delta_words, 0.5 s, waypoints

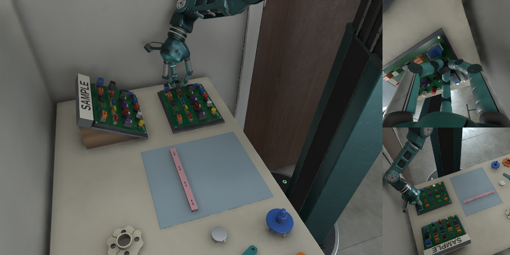R -52 559 858, 2 100 -5, 67 2 74, 13, tips 0 -16 152, 11 6 152, -13 8 152. Base. Camera 1370, 0 67 74, 100 0 0

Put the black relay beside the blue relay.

R right 1 down 5 tipaway 0 close 12t499517491i485491490m519483486 B500500500
